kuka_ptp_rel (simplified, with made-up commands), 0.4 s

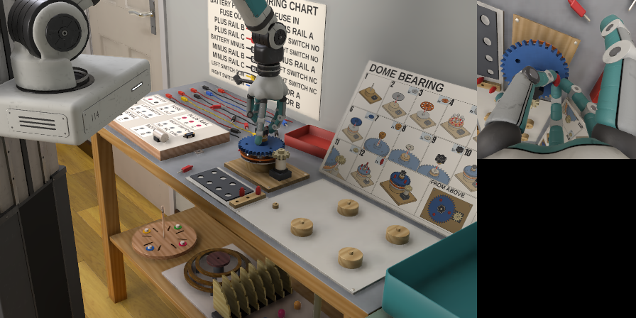R joints -57 50 92 0 38 40, 372 488 99, 0 0 -100, 95 30 0, 8, tips 0 -13 146, 89 -29 145, 7 9 146, -7 9 147, -95 -31 143. Torso joints 815. Base. Camera 686 -938 682, -24 87 -42, 96 27 0

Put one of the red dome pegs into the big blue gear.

PTP_REL {A1 0.02, A2 1.20, A3 -0.48, A4 0.00, A5 -0.72, A6 -0.02}
GRIP(0.0)
SET_middle({middle_x -1.1, middle_y 0.2, middle_z -0.5})
SET_ring({ring_x 1.2, ring_y 0.6, ring_z 0.3})
